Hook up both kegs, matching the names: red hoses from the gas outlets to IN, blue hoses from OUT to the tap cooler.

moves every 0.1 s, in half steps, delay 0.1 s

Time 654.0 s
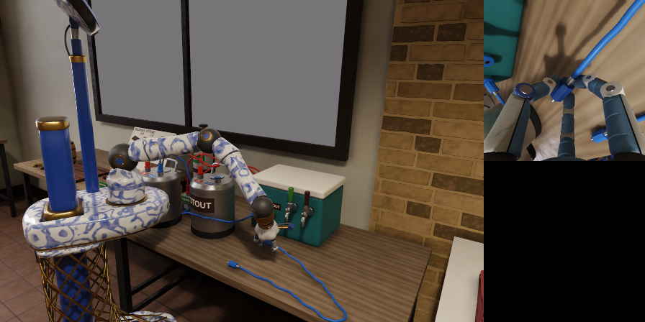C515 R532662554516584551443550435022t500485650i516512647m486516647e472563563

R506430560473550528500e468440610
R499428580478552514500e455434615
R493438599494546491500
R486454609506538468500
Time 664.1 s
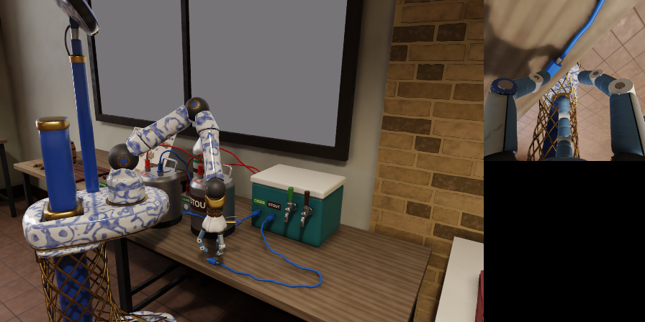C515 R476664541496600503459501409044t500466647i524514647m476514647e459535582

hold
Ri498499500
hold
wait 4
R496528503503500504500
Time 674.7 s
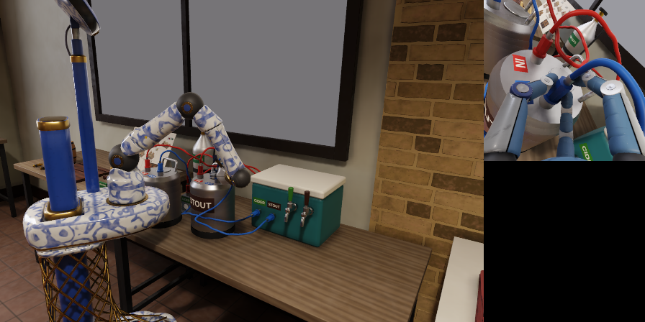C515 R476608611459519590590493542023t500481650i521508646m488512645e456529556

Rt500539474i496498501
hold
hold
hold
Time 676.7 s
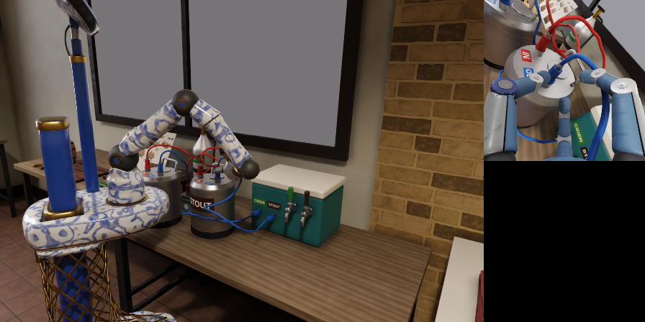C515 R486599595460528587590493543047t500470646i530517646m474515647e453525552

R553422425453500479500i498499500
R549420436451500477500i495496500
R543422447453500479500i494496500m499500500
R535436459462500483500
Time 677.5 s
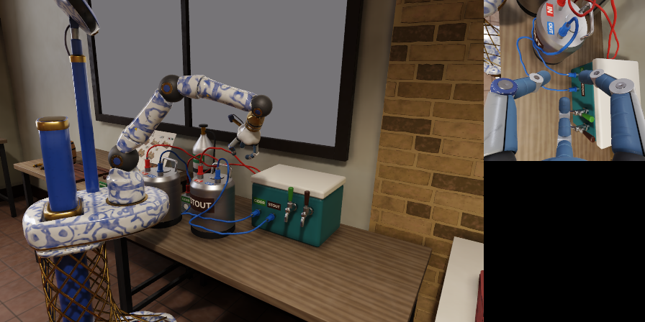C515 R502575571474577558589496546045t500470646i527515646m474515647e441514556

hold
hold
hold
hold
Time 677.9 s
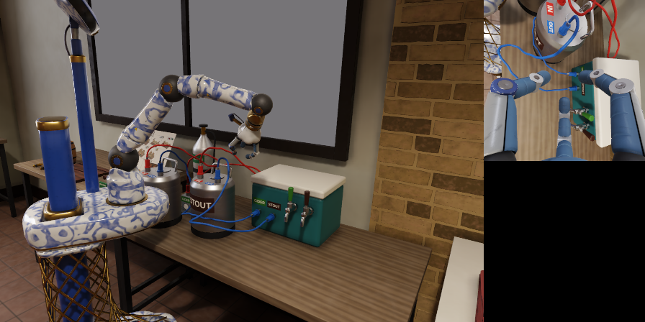C515 R503574571474577558589496546045t500470646i527515646m474515647e442514556

hold
hold
hold
hold
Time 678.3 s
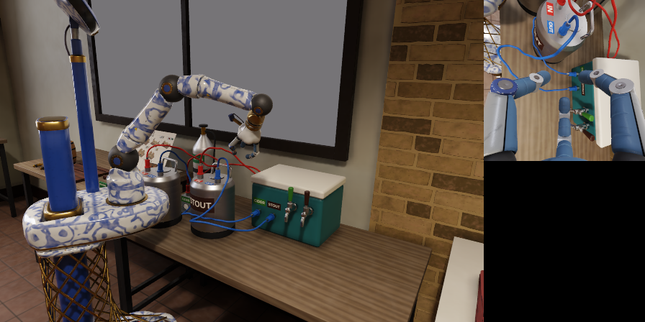C515 R503574571474577558589496546045t500470646i526515646m474515647e442514556

hold
hold
hold
hold
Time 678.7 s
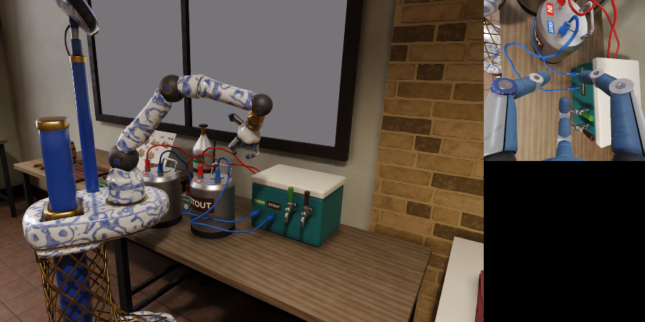C515 R503574571474577558589496546045t500470646i526515646m474515647e442514556

hold
hold
hold
hold
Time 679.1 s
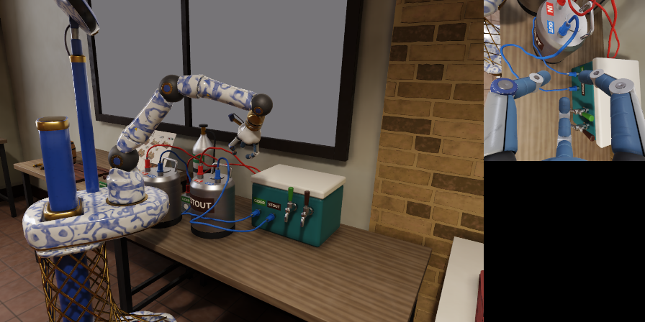C515 R503574571474577558589496546045t500470646i526515646m474515647e442514556

hold
hold
hold
hold
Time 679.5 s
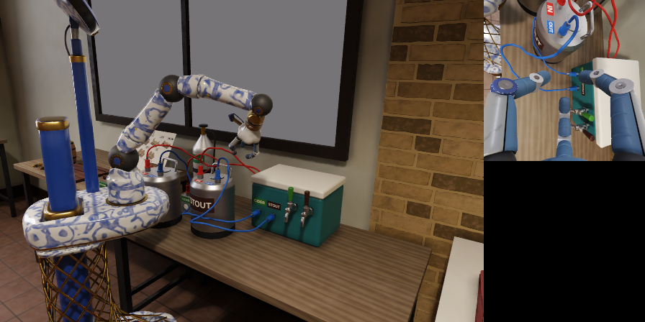C515 R503574571474577558589496546045t500470646i526515646m474515647e442514556

hold
hold
hold
hold
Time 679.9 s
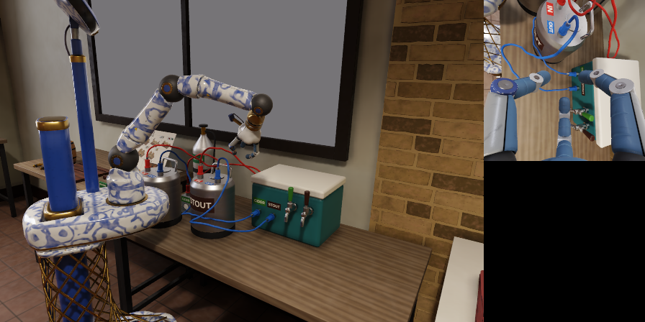C515 R503574571474577558589496546045t500470646i526515646m474515647e442514556

hold
hold
hold
hold
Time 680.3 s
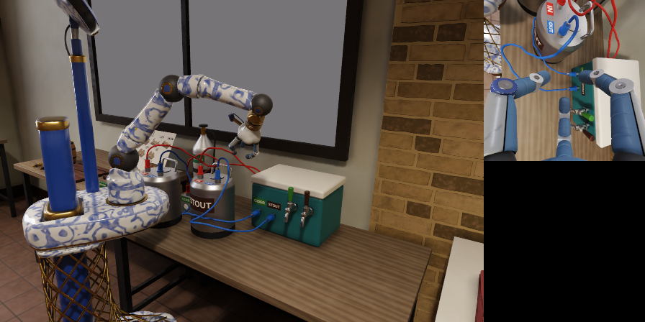C515 R503574571474577558589496546045t500470646i526515646m474515647e442514556

done
